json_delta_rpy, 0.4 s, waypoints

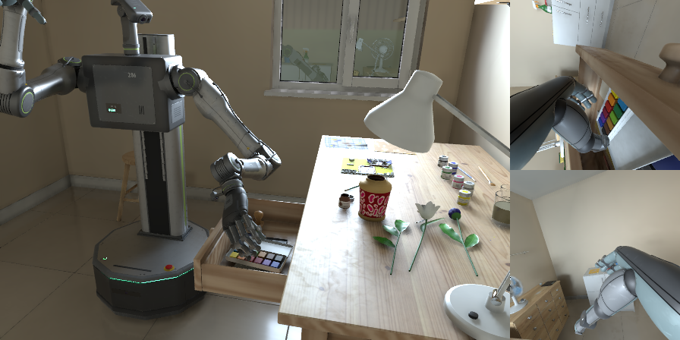R 692 72 1315, 41 75 -53, 89 -20 40, 114, tips 18 -13 147, 25 124 148, 5 125 149, -15 125 145, -33 123 122. L 600 646 694, 6 69 -72, -99 15 6, 76, tips 18 -11 148, 25 -107 149, 5 -102 149, -15 -98 145, -33 -100 130. Camera 1535 852 1266, -92 -21 -34, -22 97 1

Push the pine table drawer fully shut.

{"right": {"position": {"x": -0.2, "y": -0.3, "z": 0.1}, "rotation": {"roll": 0.1, "pitch": -0.1, "yaw": 0.0}}, "left": {"position": {"x": -9.0, "y": -42.9, "z": 73.2}, "rotation": {"roll": -1.1, "pitch": -8.5, "yaw": 4.7}, "grip": 0.95, "thumb": {"thumb_x": -0.1, "thumb_y": 18.6, "thumb_z": 0.0}, "index": {"index_x": 0.0, "index_y": -13.4, "index_z": 0.0}, "middle": {"middle_x": 0.0, "middle_y": -17.4, "middle_z": 0.1}, "ring": {"ring_x": 0.0, "ring_y": -21.4, "ring_z": 0.1}, "little": {"little_x": -0.2, "little_y": -18.0, "little_z": -5.2}}}
